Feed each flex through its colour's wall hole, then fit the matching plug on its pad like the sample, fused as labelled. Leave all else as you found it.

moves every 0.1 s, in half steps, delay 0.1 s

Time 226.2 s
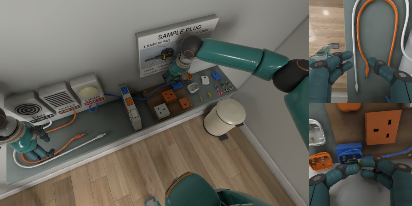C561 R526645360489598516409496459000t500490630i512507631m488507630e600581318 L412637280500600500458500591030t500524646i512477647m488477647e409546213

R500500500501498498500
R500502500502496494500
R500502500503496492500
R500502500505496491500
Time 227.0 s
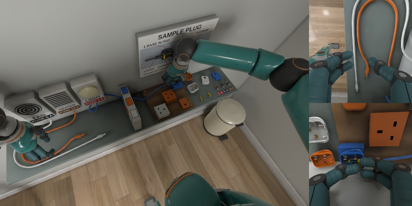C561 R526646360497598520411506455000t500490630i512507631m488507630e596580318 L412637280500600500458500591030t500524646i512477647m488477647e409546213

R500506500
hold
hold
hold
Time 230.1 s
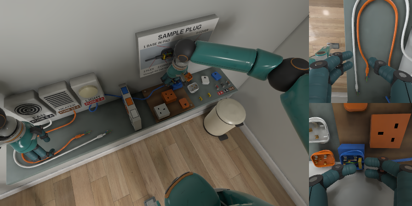C561 R526645359498598520411508455013t500484630i512515631m488515631e596580318 L412637280500600500458500591030t500524646i512477647m488477647e409546213

R540444437
R544444435e560460491
R528464458
R511488483
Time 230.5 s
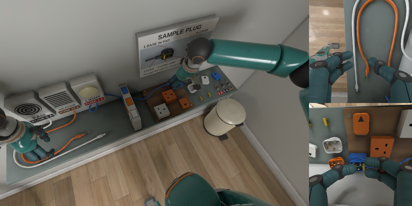C561 R534634347498598521411508455013t500484630i512515631m488515631e608573317 L412637280500600500458500591030t500524646i512477647m488477647e409546213

hold
hold
hold
hold
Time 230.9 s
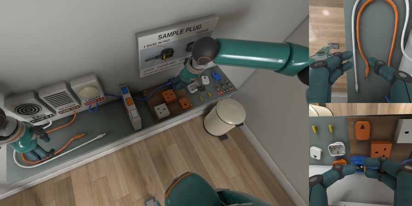C561 R535632345498598520411508455013t500484630i512515631m488515631e610571317 L412637280500600500458500591030t500524646i512477647m488477647e409546213

Rt500498502i500502502m500502502
Rt500486512i500514511m500514511
Rt500466518i500536518m500536518
Rt500451514i500549514m500549514
Rt500455505i500545505m500545505
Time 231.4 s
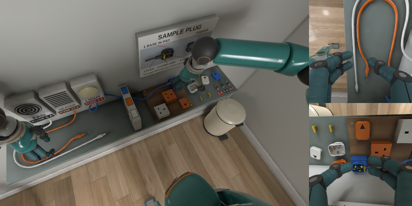C561 R535632345499598520411508455055t500464645i512536646m488536646e610571317 L412637280500600500458500591030t500524646i512477647m488477647e409546213

Rt500470498i500529498
Rm500513497
Rm500505499
hold
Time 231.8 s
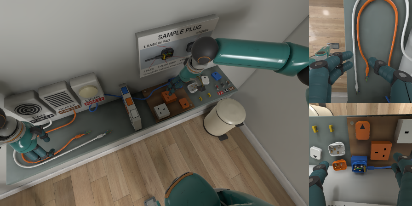C561 R535632345498598520411508455126t500426646i512572647m488571647e610572317 L412637280500600500458500591030t500524646i512477647m488477647e409546213

hold
Rt500511500i500492500m500491500
Rt500513500i500488500m500488500
Rt500512500i500489500m500489500
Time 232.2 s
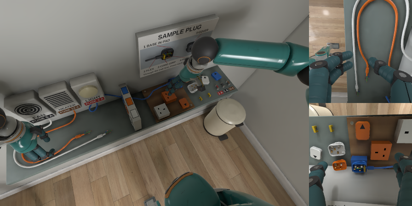C561 R535632345498598520411508455126t500427646i512572647m488572647e610572317 L412637280500600500458500591030t500524646i512477647m488477647e409546213

Rt500508499i500490499m500490499
Rt500506500i500489500m500489500
Rt500506500i500489500m500489500
Rt500506500i500488500m500488500
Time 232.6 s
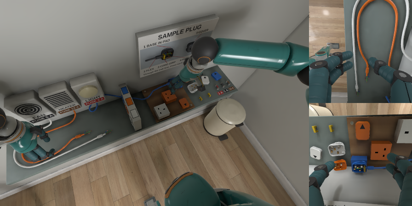C561 R535632345498598520411508455096t500442645i512555647m488555647e610572317 L412637280500600500458500591030t500524646i512477647m488477647e409546213

Rt500506500i500489500m500489500
Rt500507500i500488500m500489500
Rt500508500i500488500m500488500
Rt500509500i500488500m500488500
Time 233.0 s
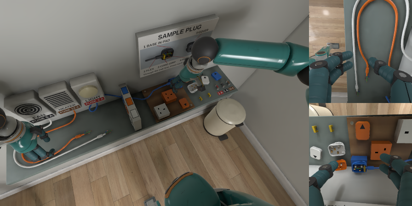C561 R535632345498598520411508455079t500448646i512544647m488544647e610572317 L412637280500600500458500591030t500524646i512477647m488477647e409546213

Rt500509500i500488500m500488500
Rt500509500i500488500m500488500
Rt500510500i500488500m500488500
Rt500512500i500494500m500493500
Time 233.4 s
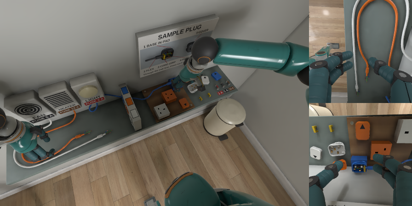C561 R535632345498598520411508455055t500458646i512530647m488530647e610572317 L412637280500600500458500591030t500524646i512477647m488477647e409546213

Rt500512500i500494500m500494500
Rt500512500i500496500m500496500
Rt500501500i500498500m500498500
Rt500504499i500495499m500495499
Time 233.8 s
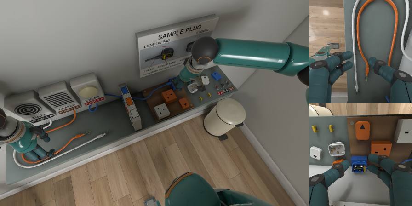C561 R535632345498598520411508455033t500472646i512522647m488522647e610572317 L412637280500600500458500591030t500524646i512477647m488477647e409546213

Rt500503500i500499500m500499500
Rt500506499i500497499m500497499
Rt500502500i500501500m500501500
Rt500501500i500499500m500499500
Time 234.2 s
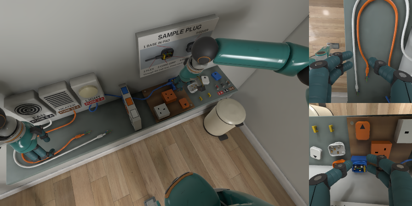C561 R535632345498598520411508455025t500477645i512519646m488519646e610572317 L412637280500600500458500591030t500524646i512477647m488477647e409546213

Rt500503499i500498499m500498499
Rt500501500i500499500m500499500
Rt500504499i500498499m500498499
hold
Rt500500501i500502501m500502501
hold
hold
hold
Rm500501500
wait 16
R490508510502502497500
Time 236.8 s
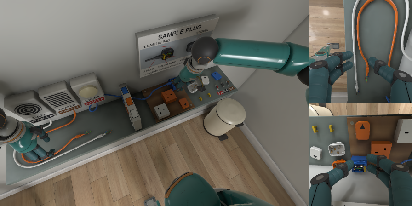C561 R535632345498598520411508455024t500479646i512520647m488520647e610572317 L412637280500600500458500591030t500524646i512477647m488477647e409546213

R471522523509506492500
R456532534513508487500
R450534537514508486500
R457530535513508487500
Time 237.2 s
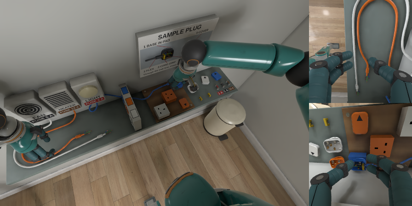C561 R530636349505597525410515458024t500479646i512520647m488520647e601574318 L412637280500600500458500591030t500524646i512477647m488477647e409546213

R466524527511506489500
R475520519509504492500
R482514514507504495500
R490508510505502497500
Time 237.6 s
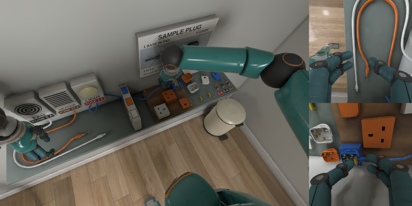C561 R523642355514594532410526464024t500479646i512520647m488520647e586577318 L412637280500600500458500591030t500524646i512477647m488477647e409546213

R495504503
hold
hold
R502508504
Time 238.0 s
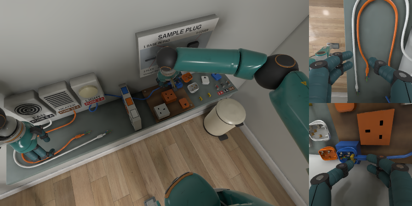C561 R521643357516593534410528466024t500479646i512520647m488520647e584578318 L412637280500600500458500591030t500524646i512477647m488477647e409546213

R502514507
R501518506
R499518502
R501520498i500501500
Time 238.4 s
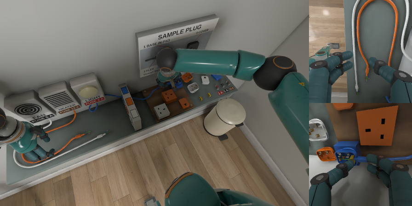C561 R521645358516593534410528466024t500478646i512519646m488520647e583579318 L412637280500600500458500591030t500524646i512477647m488477647e409546213

R501526498
R500532500t500501500
R503536500i500503501
R503536500i500504502
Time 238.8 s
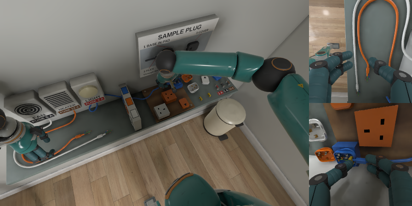C561 R521646358516592535410529466025t500477645i512517645m488520647e583580318 L412637279500600500458500591030t500524646i512477647m488477647e409546213

Rt500503501i500505502
Rt500504501
Rt500505501i500506502
R503530500
R503516500t500506502i500507502
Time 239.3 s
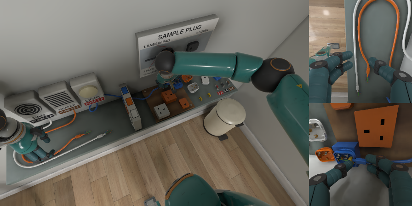C561 R521646358517592536411530466025t500477645i512518646m488520647e582580318 L412638279500600500458500591030t500524646i512477647m488477647e409546213

R504500498
R501484498
R505472497t500506500i500498501m500495500e516476500
R537466496495500506500t500505498i500495499m500497499
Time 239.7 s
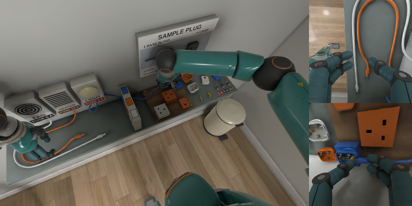C561 R522645357517592534411529466024t500480647i512522647m488520647e583579318 L412638280500600500458500591030t500524646i512477647m488477647e409546213

R575472498488500509500t500506498i500492498m500495499
R601492501483500509500t500500499i500495499m500498500
R610502505481498508500
R609510507481498508500
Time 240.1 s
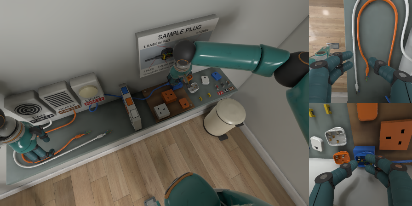C561 R535639357512595528409522464013t500486645i512516646m488516646e599575318 L412637280500600500458500591030t500524646i512477647m488477647e409546212

R608514509481498508500
R609516510481498508500e585496476
R608518511482498506500e577494474
R610520513482498506500e569498470
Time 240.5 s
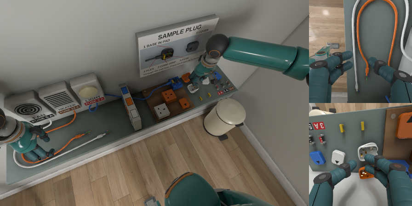C561 R558642359505599515409511460014t500484645i512516647m488516647e620574314 L412637280500600500458500591030t500524646i512477647m488477647e409546212

R605520512481498508500e559502470
R592514509484498508500
R572516506488498506500
R540508504493500502500
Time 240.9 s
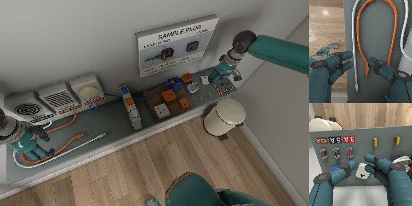C561 R581645361499600502409500458014t500484645i512515647m488516647e633574308 L412637280500600500458500591030t500524646i512477647m488477647e409546212

R512504501
hold
R500502500
hold
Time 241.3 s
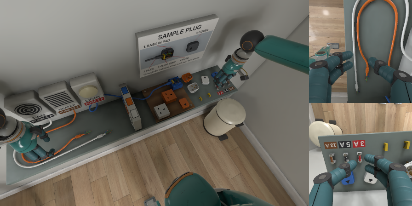C561 R586646361498600499409498458014t500484645i512515647m488516647e636575306 L412637280500600500458500591030t500524646i512477647m488477647e409546213

hold
R500518503
R498534506501500498500
R499538504
R500530503
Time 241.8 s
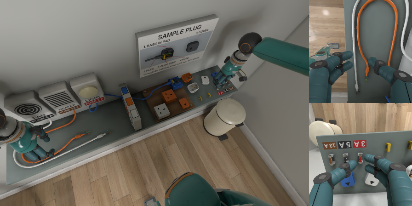C561 R586650362499600499409499458014t500484645i512515647m488516647e635576307 L412637280500600500458500591030t500524646i512477647m488477647e409546213

R500524503
R500518500
R498510499
hold
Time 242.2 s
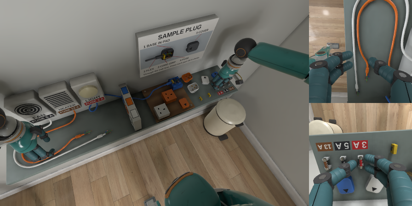C561 R586655362499600500409499458014t500484645i512515647m488516647e634579307 L412637280500600500458500591030t500524646i512477647m488477647e409546213

hold
Rt500503500i500496500m500496500
R500502500t500504500i500495500m500495500
Ri500495500m500495500
Rt500504501i500495500m500495500
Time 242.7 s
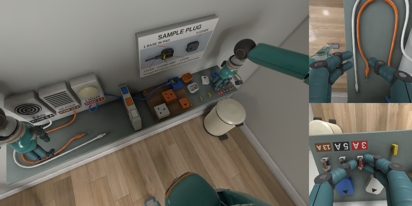C561 R586655362499600500409499458010t500486645i512513647m488513647e634579307 L412637280500600500458500591030t500524646i512477647m488477647e409546213

Rt500504501i500500499m500499500
Rt500505500i500500499
Rt500502499i500497499m500497499
Rt500504497i500493498m500493497
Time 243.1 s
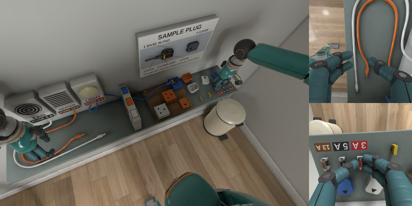C561 R585656362499600500409499458005t500490646i512512647m488512647e634579307 L412637280500600500458500591030t500524646i512477647m488477647e409546213

R500500500t500504497m500492497
R500494500
R502484501m500494498
R502474501m500496499
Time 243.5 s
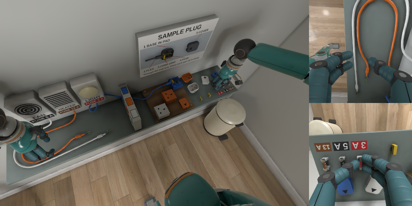C561 R585655362499600500409499458002t500490645i512510646m488510646e634579307 L412637280500600500458500591030t500524646i512477647m488477647e409546213

R500466500i500496499
R500478500
R500492500
hold
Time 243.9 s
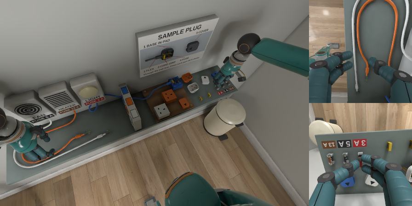C561 R586649362499600500409499458002t500490645i512509646m488509646e635577307 L412637280500600500458500591030t500524646i512477647m488477647e409546213

hold
R482496496504484498500
R466492491507468498500
R457490489508462496500e489490507
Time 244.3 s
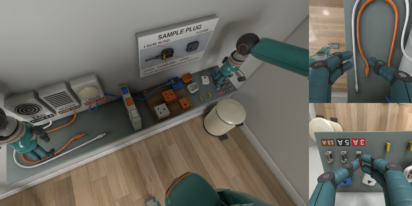C561 R582648362500600502415501447002t500490645i512509647m488509647e634576307 L412637280500600500458500591030t500524646i512477647m488477647e409546213

R457490489508464496500e489488507
R459490488507464498500
R459488488507462498500
R457490489507462498500
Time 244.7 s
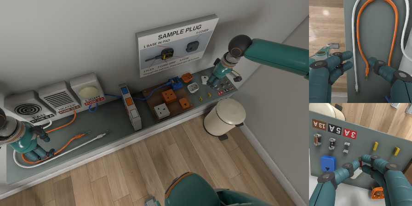C561 R574646360501600508430506429002t500490645i512509647m488509647e632575309 L412637280500600500458500591030t500524646i512477647m488477647e409546212

R457492489510464497500
R459492491510464497500
R460490489507464498500
R460490489507462498500
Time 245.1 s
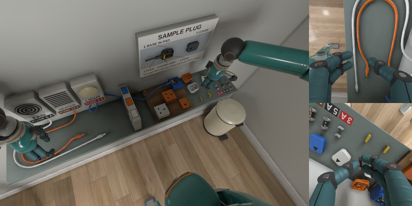C561 R565644357500599514452513413002t500490645i512509647m488509647e629574310 L412637280500600500458500591030t500524646i512477647m488477647e409546213

R457492489508462496500
R459492491508464496500
R457492489508464496500
R459492491507464498500
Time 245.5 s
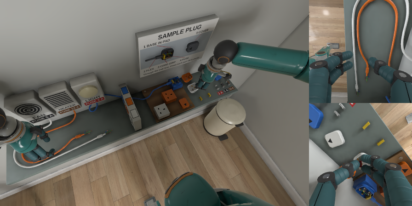C561 R556642355498598520479519404002t500490645i512509647m488509647e626574312 L412637280500600500458500591030t500524646i512477647m488477647e409546213

R457492489507464498500
R457492489510462497500
R458492492510462497500e479492507
R458490492507464498500
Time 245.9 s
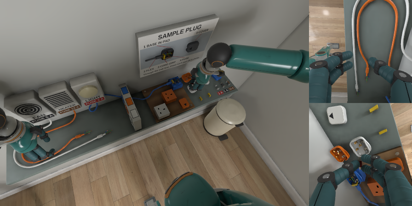C561 R547641353494597525506525403002t500490645i512509647m488509647e622574313 L412637280500600500458500591030t500524646i512477647m488477647e409546213

R457490494507464498500
R456498501508464496500
R457502509507468498500
R465508518504480498500
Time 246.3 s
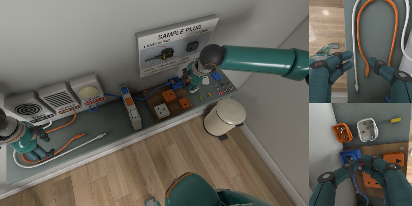C561 R537639353489595528532530410002t500490645i512509647m488509647e616574315 L412637280500600500458500591030t500524646i512477647m488477647e409546213

R477516525503490500500
R488512519
R498506506
hold
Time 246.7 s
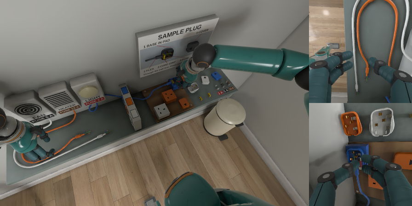C561 R533641357487595529539532413002t500490645i512509647m488509647e611576316 L412637280500600500458500591030t500524646i512477647m488477647e409546213

hold
R498504506501498498500
R496506512500496497500
R497508510500498497500
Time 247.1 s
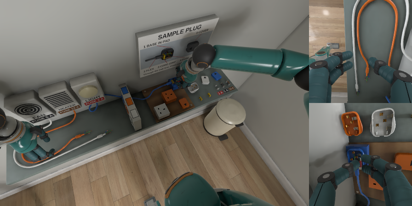C561 R533642357487595529540532414002t500490645i512509647m488509647e611576316 L412637280500600500458500591030t500524646i512477647m488477647e409546213

R498508506
hold
R499502502500498500500t500503499i500498499m500497499
Rt500501500i500499500m500499500
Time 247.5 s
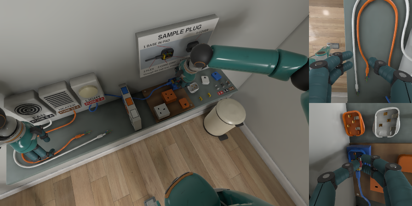C561 R532643358488595529541531414002t500490645i512509647m488509647e610577317 L412637280500600500458500591030t500524646i512477647m488477647e409546213

Rt500499500i500501500m500501500
Rt500498500i500502500m500502500
Rt500497500i500503500m500503500
hold
